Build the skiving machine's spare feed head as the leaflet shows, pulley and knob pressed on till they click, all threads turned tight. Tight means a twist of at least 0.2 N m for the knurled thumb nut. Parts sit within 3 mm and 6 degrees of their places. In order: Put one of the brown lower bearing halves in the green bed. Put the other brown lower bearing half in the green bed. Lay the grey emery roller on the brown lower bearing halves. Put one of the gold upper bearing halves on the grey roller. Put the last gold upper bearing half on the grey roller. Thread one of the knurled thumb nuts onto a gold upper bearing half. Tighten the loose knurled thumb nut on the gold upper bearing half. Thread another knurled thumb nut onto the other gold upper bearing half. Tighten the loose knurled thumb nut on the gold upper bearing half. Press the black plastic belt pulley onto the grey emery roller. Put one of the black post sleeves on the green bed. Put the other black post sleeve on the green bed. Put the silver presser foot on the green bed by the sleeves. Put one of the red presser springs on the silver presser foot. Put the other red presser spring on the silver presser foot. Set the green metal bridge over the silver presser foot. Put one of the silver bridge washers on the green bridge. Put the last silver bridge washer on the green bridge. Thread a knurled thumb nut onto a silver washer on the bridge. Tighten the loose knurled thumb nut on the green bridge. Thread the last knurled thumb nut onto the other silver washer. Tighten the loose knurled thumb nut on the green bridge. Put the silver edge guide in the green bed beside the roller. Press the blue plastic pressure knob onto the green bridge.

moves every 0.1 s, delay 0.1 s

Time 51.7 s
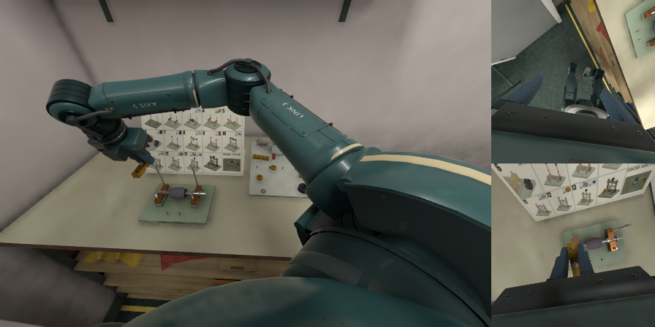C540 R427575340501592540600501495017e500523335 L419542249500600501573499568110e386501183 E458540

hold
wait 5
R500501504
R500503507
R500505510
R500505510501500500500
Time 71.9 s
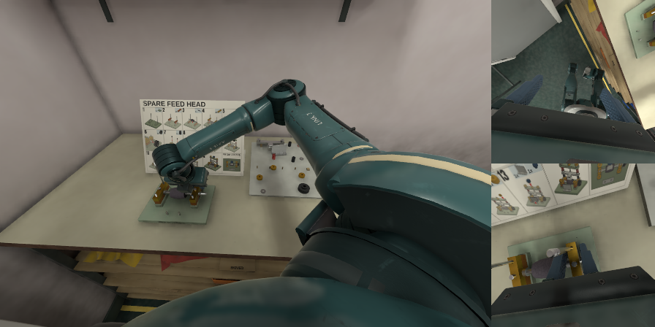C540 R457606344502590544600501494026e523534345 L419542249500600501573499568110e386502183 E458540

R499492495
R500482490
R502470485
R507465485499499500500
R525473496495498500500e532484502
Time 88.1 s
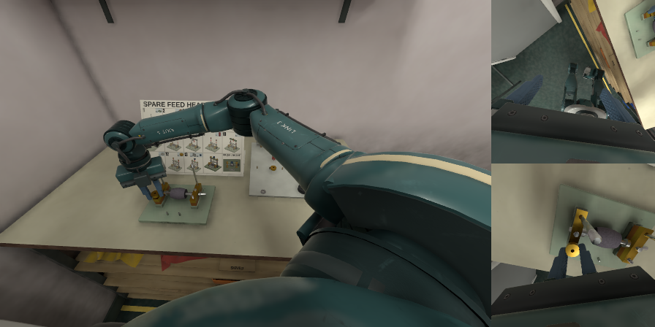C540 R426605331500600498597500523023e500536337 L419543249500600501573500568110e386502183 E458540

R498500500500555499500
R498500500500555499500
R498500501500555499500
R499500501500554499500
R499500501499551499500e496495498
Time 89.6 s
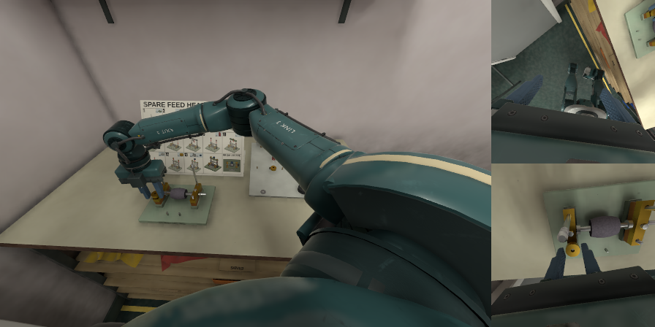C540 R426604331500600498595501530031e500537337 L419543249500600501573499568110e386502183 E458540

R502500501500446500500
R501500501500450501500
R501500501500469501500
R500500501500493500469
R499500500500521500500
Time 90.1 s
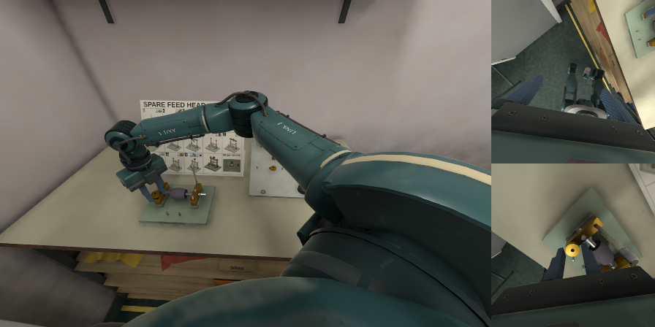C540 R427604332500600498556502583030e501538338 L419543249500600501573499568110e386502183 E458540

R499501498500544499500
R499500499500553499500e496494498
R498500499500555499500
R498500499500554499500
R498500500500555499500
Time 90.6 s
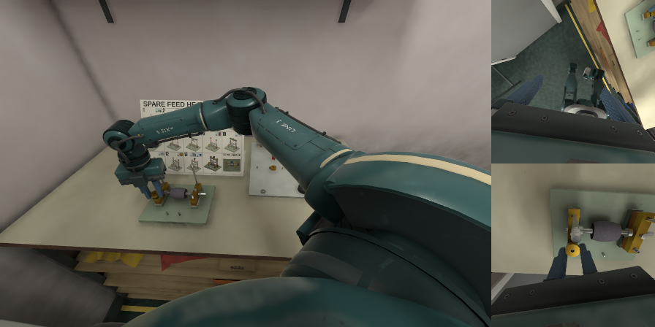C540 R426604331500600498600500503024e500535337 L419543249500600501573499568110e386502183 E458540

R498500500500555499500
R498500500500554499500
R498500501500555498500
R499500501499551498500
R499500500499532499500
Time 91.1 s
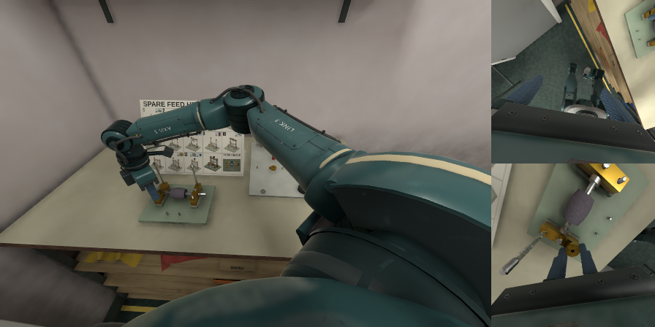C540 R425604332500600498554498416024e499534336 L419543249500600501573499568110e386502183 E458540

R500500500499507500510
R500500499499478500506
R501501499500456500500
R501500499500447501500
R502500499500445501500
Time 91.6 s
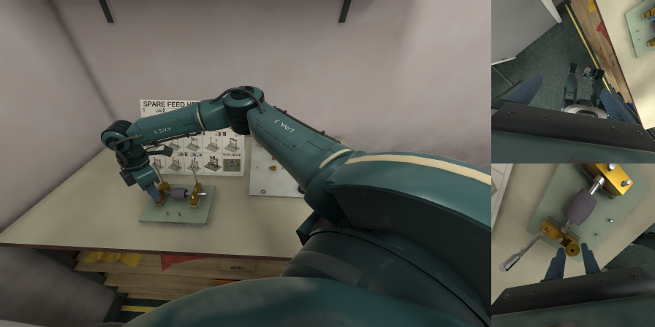C540 R425604331500600498586499449030e499535337 L419543249500600501573499568110e386502183 E458540

R502500499500445500500
R502500500500446500500
R502500500500445501500
R502501501500445501500
R502500501500446501500
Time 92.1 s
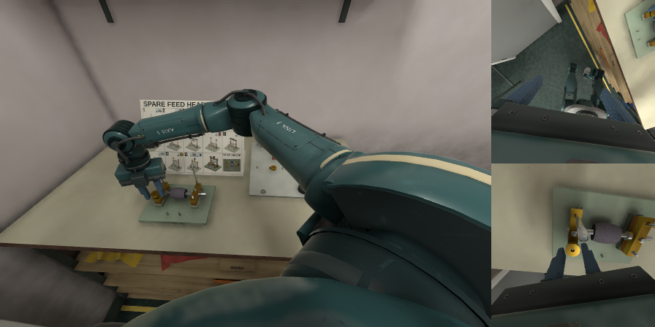C540 R426604331500600498587501549030e501537337 L419543249500600501573499568110e386502183 E458540

R501500501500449500500e500499500
R501500501500468500500
R500500500500493500469
R500500500500522500500
R499500499500544500500
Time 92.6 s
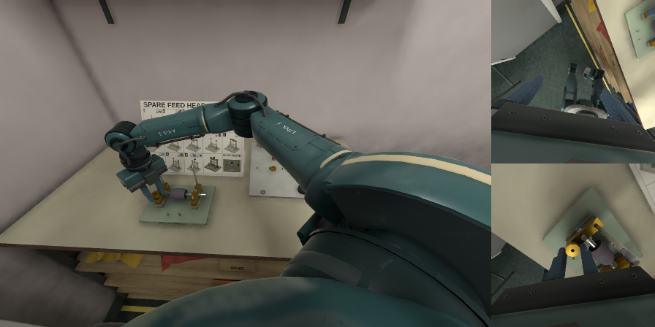C540 R427605331500600498566501575023e501537338 L419543249500600501573499568110e386502183 E458540

R498500499500553499500
R498500499500555499500
R498500500500555499500
R498500500500554499500
R498500501500555499500e498494498
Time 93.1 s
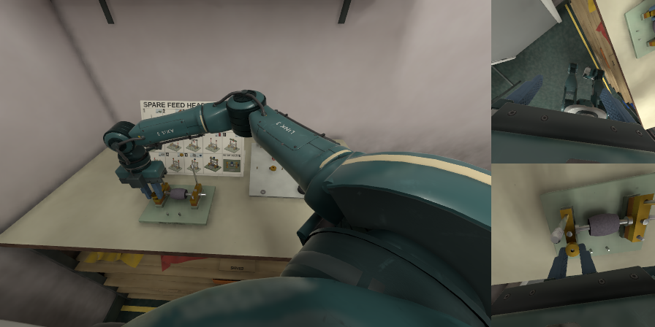C540 R426605331500600498598500482023e500537337 L419543249500600501573499568110e386502183 E458540

R498500501500555499500
R499500501500555498500
R499500501500551498500
R499500501500532499500
R500500500499511500500
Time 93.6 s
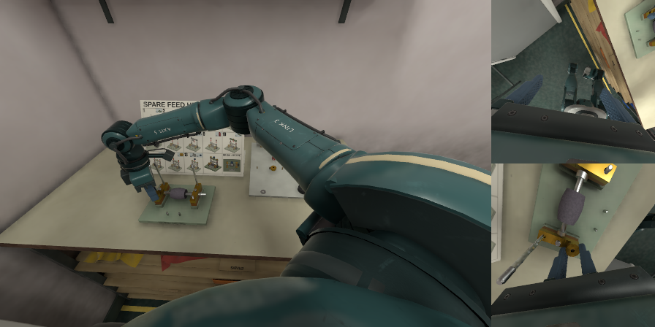C540 R425605331500600498547498412023e499534336 L419543249500600501573499568110e386502183 E458540

hold
hold
R501500499500477500510
R501500499500453500508
R501500499499445501500
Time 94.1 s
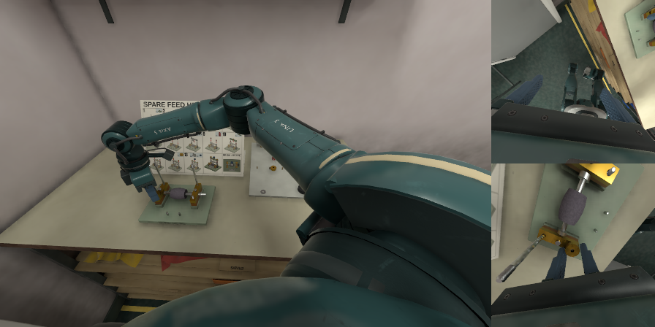C540 R425605331500600498573499432031e499535336 L419543249500600501573499568110e386502183 E458540

R502500499499445501500
R502500499500446500500
R502500500500446500500
R502500500500446501500
R502500501500445501500
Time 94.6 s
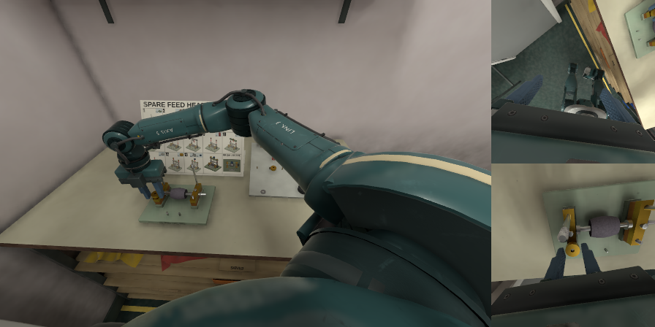C540 R426605331500600498596500529031e500537337 L419543249500600501573499568110e386502183 E458540

R501500501500445501500
R501500501500449501500
R501500501500468500500
R500500500500493500469
R499501499500522500500
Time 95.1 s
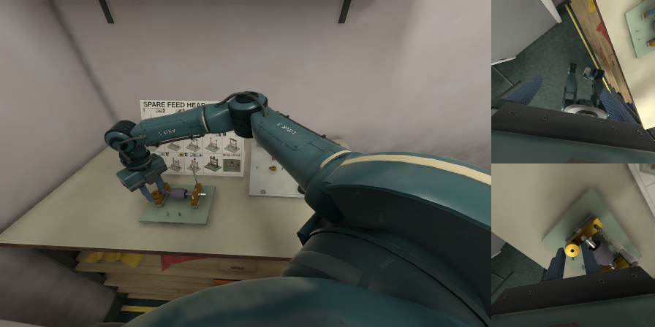C540 R427604331500600498556502583026e501538338 L419543249500600501573499568110e386502183 E458540

R499501499500544500500e498494499
R499501499500553499500
R498501499500554499500
R498501499500555499500
R498501500500555499500
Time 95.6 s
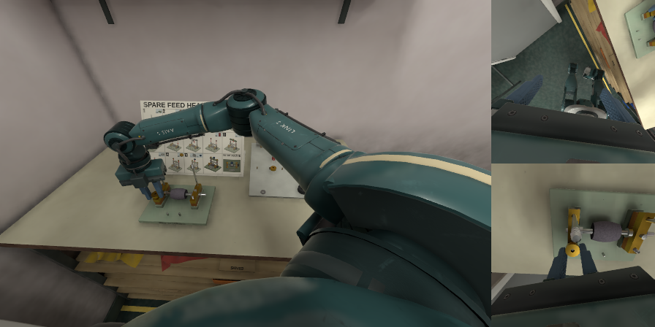C540 R426605331500600498600500503024e500536337 L419543249500600501573500568110e386502183 E458540

R498501500500555499500
R498501500499555499500
R498500501499554499500
R499500501499551499500
R499500500499532499500
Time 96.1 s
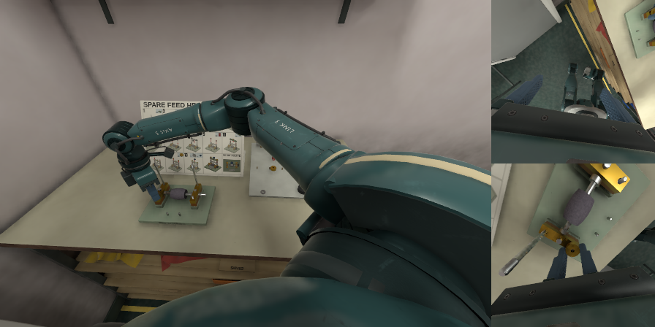C540 R425605331499600498562499421024e499535337 L419543249500600501573499568110e386502183 E458540

R500500500499507499510
R500500499499478500506
R501500499500456500500
R502500499500448500500
R502501499500446500500
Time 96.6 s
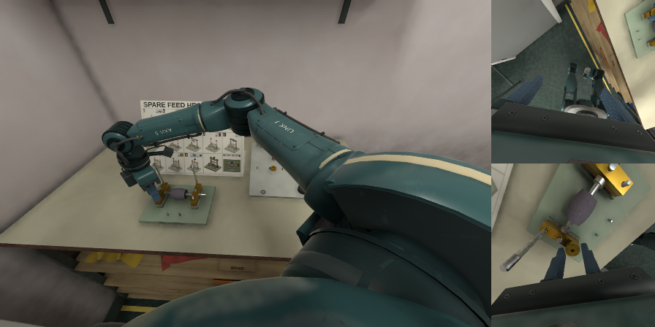C540 R425605331500600498586499448031e499536337 L419543249500600501573499568110e386502183 E458540

R502501500500445501500
R502500500500445501500
R502499500500445501500
R501500500500445501500
R501500501500445500500
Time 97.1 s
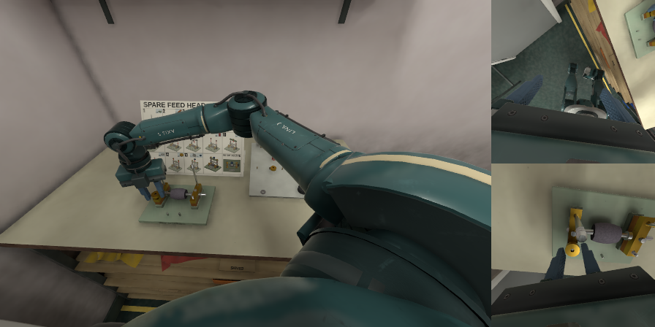C540 R426605331500600498587501549031e501538338 L419543249500600501573499568110e386502183 E458540

R502500502500449500500
R501500501500468500500
R500500500500493500469
R499500499500522500500e499495499
R499500499500544500500
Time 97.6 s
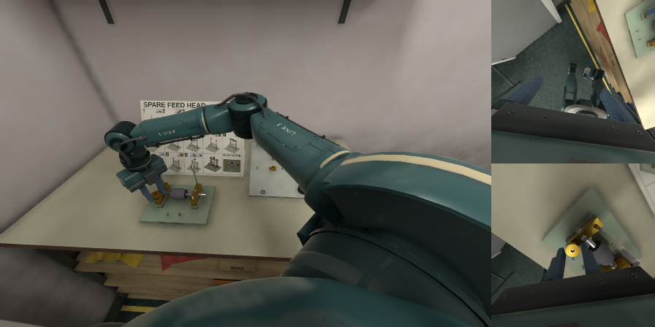C540 R427604331500600498566501575024e501537337 L419543249500600501573499568110e386502183 E458540

R499500499500553500500
R498500499500555499500
R498500499500554499500
R498500500500555499500
R498500500500555499500
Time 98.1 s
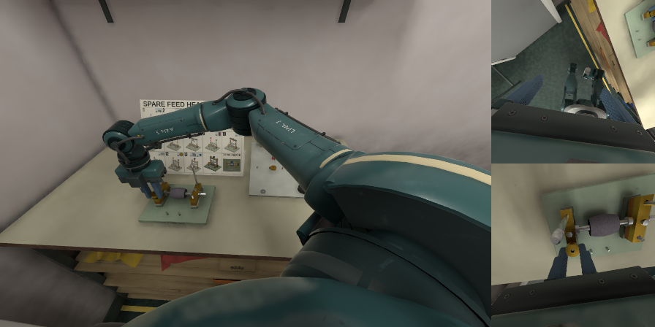C540 R426604331500600498598500482023e500536337 L419543249500600501573499568110e386502183 E458540

R498500500500554499500
R498500501500555499500
R499500501499551499500
R499500500499532499500
R500500500499507499510
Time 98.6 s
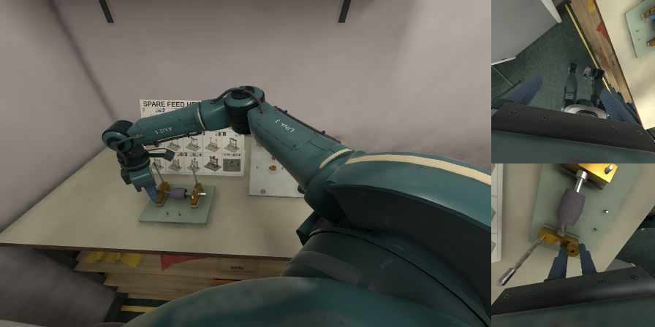C540 R425604332500600498547499412023e499535336 L419543249500600501573499568110e386502183 E458540

R500500499499478500508
R501500499500456500500
R502500499500447500500e500499500
R502500499500446500500
R502500499500446501500
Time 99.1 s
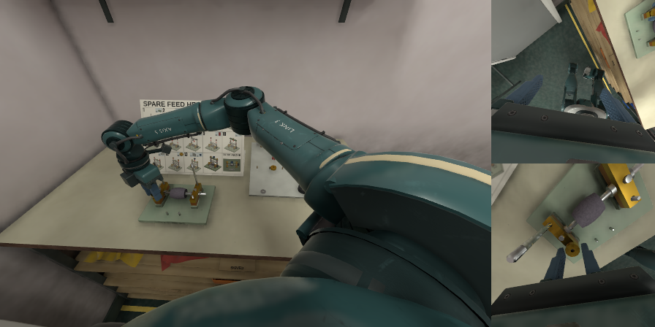C540 R425604331500600498595499467031e499535337 L419543249500600501573499568110e386502183 E458540

R502500500500445501500
R502500501500445501500
R502500501500445500500
R502501501500445500500
R501500501500450501500
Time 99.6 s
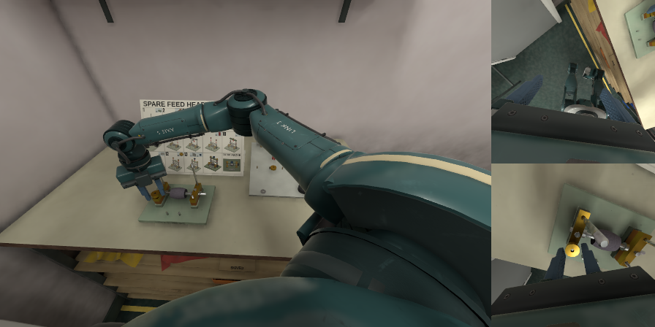C540 R427604331501600498575501566031e501537337 L419543249500600501573499568110e386502183 E458540

R501500501500469501500
R500500500500494500469
R499500499500522500500
R499500499500544499500
R498500499500553499500
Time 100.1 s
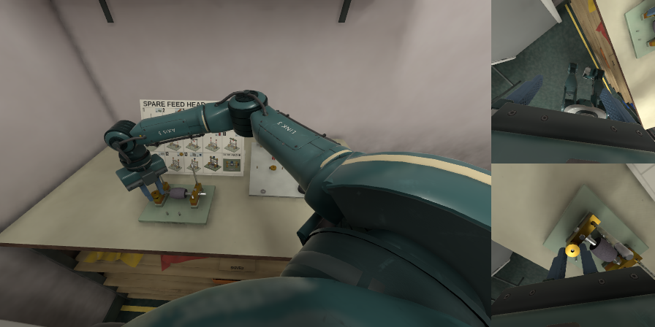C540 R426604331500600498579501561025e501537337 L419543249500600501573499568110e386502183 E458540

R498500499500555499500e496496498
R498500500500555499500
R498500500500555499500
R498500500500554499500
R498500501500555499500
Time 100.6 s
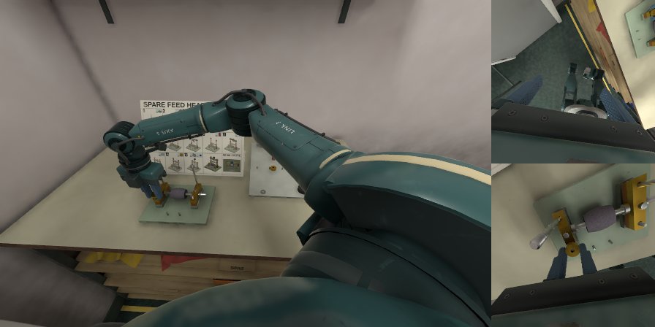C540 R425605331499600498593500462025e500536337 L419543249500600501573500568110e386502183 E458540

R499500501500555498500
R499500501500551498500
R499500501499532499500e497495498
R500500500499511500500
hold
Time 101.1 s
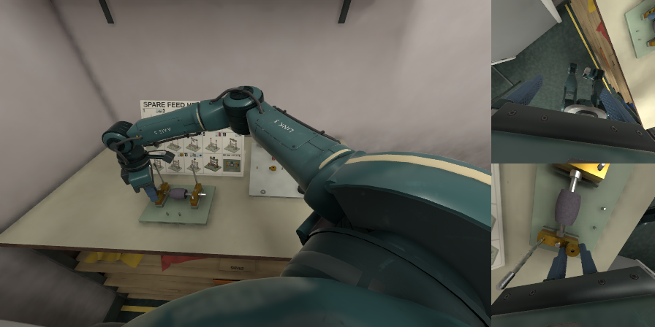C540 R425605332500600498546498411025e499534336 L419543249500600501573499568110e386502183 E458540

hold
hold
R500500499500477500510
R501500499500453500506
R502500499499446500500
R502500499499445501500
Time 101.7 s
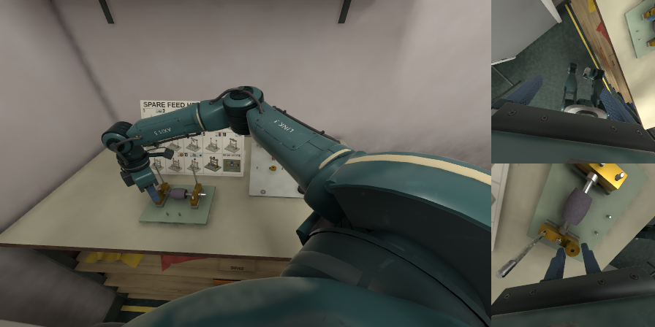C540 R425605331501600498580499440031e499535337 L419543249500600501573499568110e386502183 E458540

R502500499500445501500
R502500500500446501500
R501500500500446501500
R502500500500445501500
R502500501500445500500
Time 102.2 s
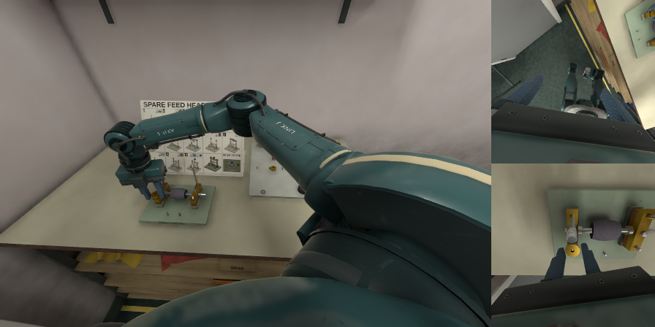C540 R426605331500600498592501539031e501537337 L419543249500600501573499568110e386502183 E458540

R501500502500449500500
R500500501500468501500
R500500500500493501469
R500500499500522500500
R499501499500544499500
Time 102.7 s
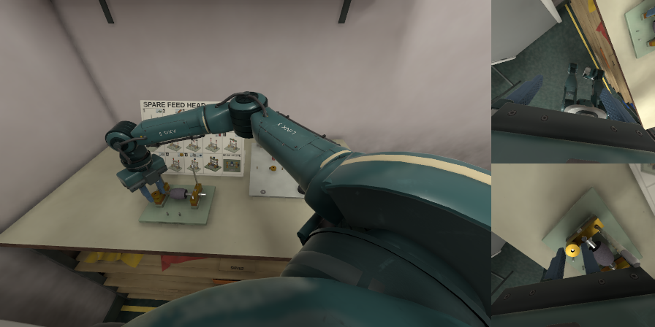C540 R427605331500600498560502580024e501538338 L419543249500600501573499568110e386502183 E458540

R498501499500553499500
R498501499500554499500e497495498
R498501500500555499500
R498500500500555499500
R498500500500554498500
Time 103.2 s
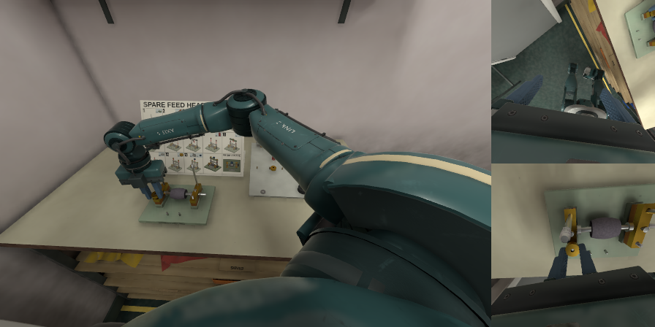C540 R426605331499600498600500492023e500536337 L419543249500600501573499568110e386502183 E458540

R498500501500555498500
R499500501500555499500
R499500501500551499500
R499500501499531499500
R500500500499507500510
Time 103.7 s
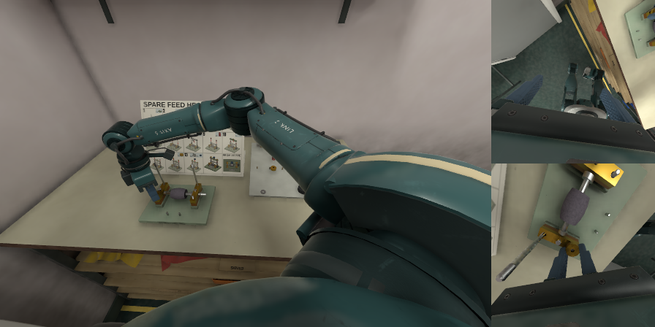C540 R425605331500600498549498413023e499535336 L419543249500600501573499568110e386502183 E458540

R501500499500479500508
R501500499500456500500
R501500499499447500500
R502501499499445500500
R502501499500445501500
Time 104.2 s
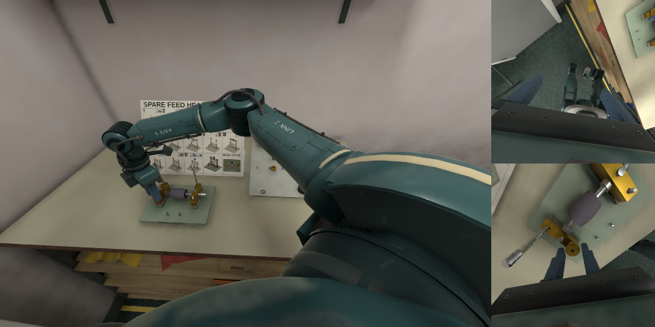C540 R425605331500600497591499458031e499537337 L419543249500600501573499568110e386502183 E458540

R502500500500445501500
R502499500500445501500
R501500501500446501500
R501500501500445501500e502500501
R502500501500450501500
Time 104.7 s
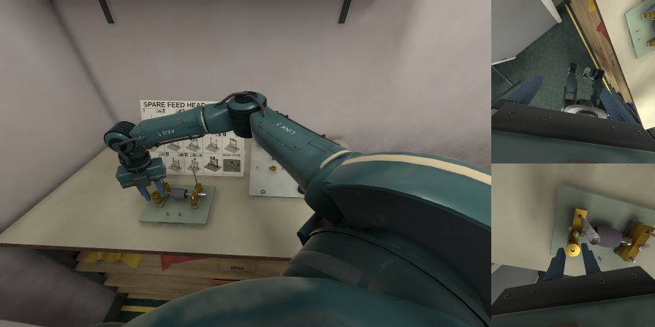C540 R426605331500600498582501558031e501538337 L419543249500600501573499568110e386502183 E458540

R501500501500469500500
R500501500500493500469
R499500499500521500500
R499500499500544499500
R499500499500554499500
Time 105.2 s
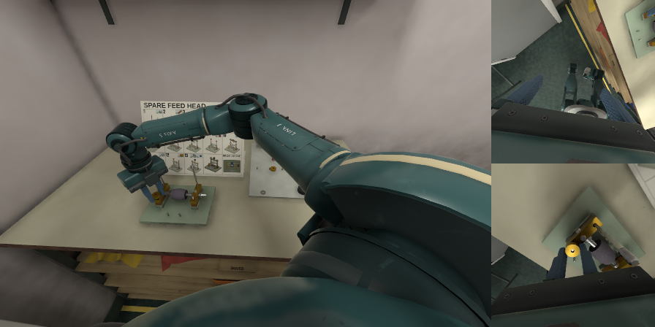C540 R426606331500600498572501569025e501539337 L419544249500600501573499568110e386502183 E458540

R498500499500555499500
R498500499500554499500e498494498
R498500500500555499500
R498500500500555499500
R498500500500554498500
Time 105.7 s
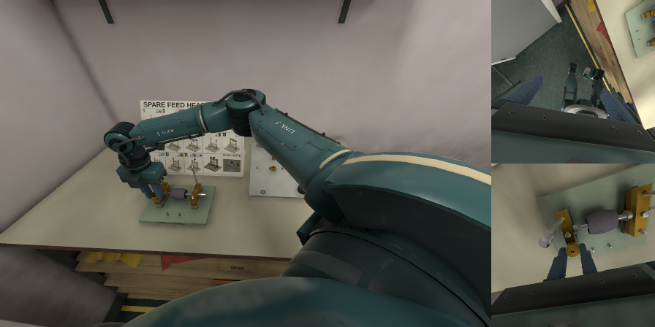C540 R426605331500600498596500472024e500536337 L419543249500600501573499568110e386502183 E458540

R498500501500555498500
R499500501500551499500
R499500500499532500500
R500500500499507500510
R500500499499478500506
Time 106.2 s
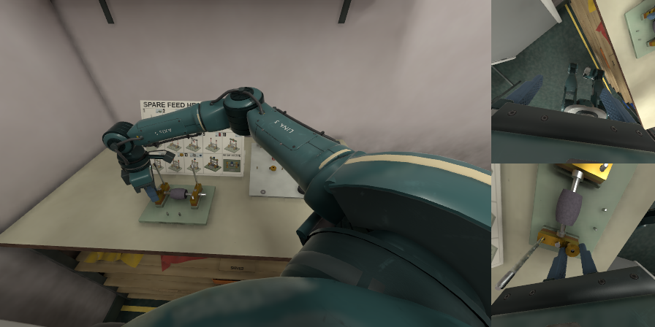C540 R425605332500600498547498412026e499535336 L419543249500600501573499568110e386502183 E458540

R501500499500456500500
R502500499500447501500
R502500499500446501500
R502500500500445500500
R502500500500445500500
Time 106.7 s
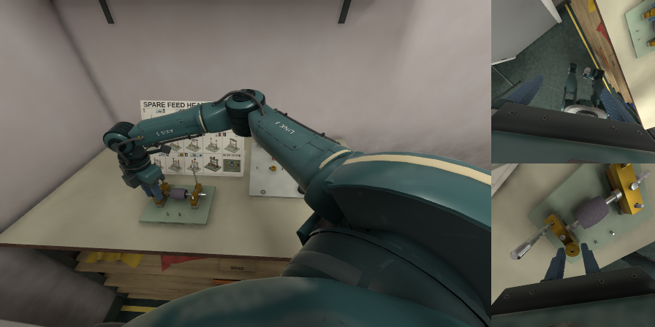C540 R426605331500600498598500478030e500537337 L419543249500600501573499568110e386502183 E458540

R501500500500446501500
R502500500500445501500
R502500501500445501500
R501500501500450501500
R501501501500468500500
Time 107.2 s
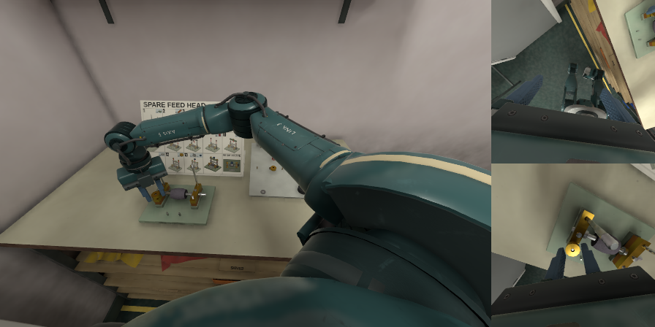C540 R426605331500600498569502573030e501538338 L419543249500600501573499568110e386502183 E458540

R500500500500493500469
R499500500500522500500e497497499
R499500499500544499500
R499500499500553499500
R498500499500555500500
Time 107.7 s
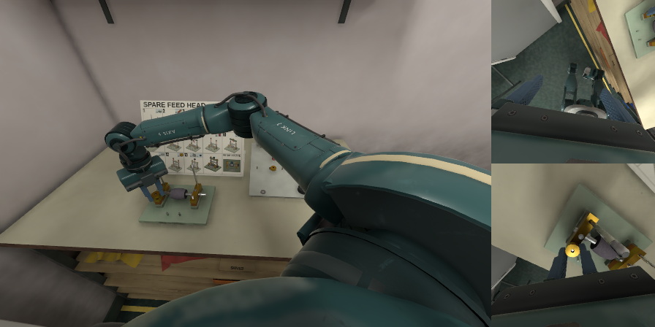C540 R426605331500600498585501553023e500537337 L419543249500600501573499568110e386502183 E458540

R498500500500555499500
R498500500500555499500
R498500500500555499500e497495498
R498500501500555499500
R499500501500554498500
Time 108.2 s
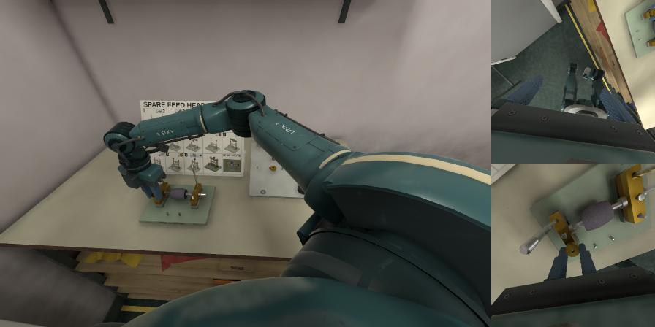C540 R425605331499600498588499452023e500536337 L419543249500600501573499568110e386502183 E458540

R499500501500550498500
R499500501500531499500
R500500500500511500500
hold
hold
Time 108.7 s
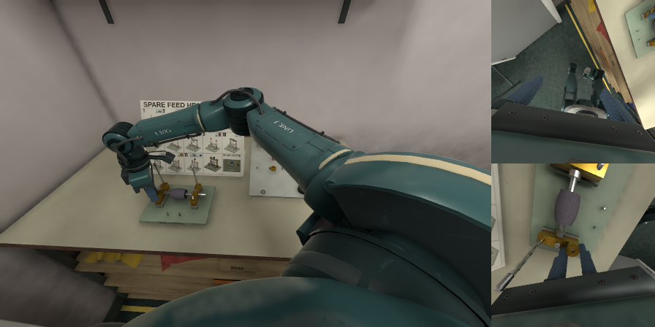C540 R425605332500600498546498411023e499535336 L419543249500600501573499568110e386502183 E458540

R500500499500477500510
R501500499500454500508
R502500499500445500500
R502500499500445501500
R502500499500445501500
